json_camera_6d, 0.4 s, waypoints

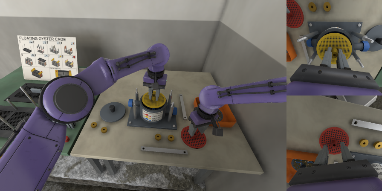R 238 159 573, 0 74 67, -96 18 -20, 40. L 52 5 618, 1 74 68, -96 -18 20, 20. Base. Camera 556, 0 -74 -68
{"right": {"position": [0.238, 0.159, 0.573], "rotation": [0.269, 0.649, -0.712, -0.963, 0.182, -0.198], "gripper": 0.040}, "left": {"position": [0.052, 0.005, 0.618], "rotation": [-0.269, 0.653, -0.708, -0.963, -0.176, 0.203], "gripper": 0.020}, "base": [0.000, 0.000, 0.000]}

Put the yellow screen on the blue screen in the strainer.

{"right": {"position": [0.238, 0.159, 0.573], "rotation": [0.268, 0.650, -0.711, -0.963, 0.182, -0.197], "gripper": 0.040}, "left": {"position": [0.050, 0.019, 0.629], "rotation": [-0.260, 0.661, -0.704, -0.966, -0.174, 0.193], "gripper": 0.000}, "base": [0.000, 0.000, 0.000]}
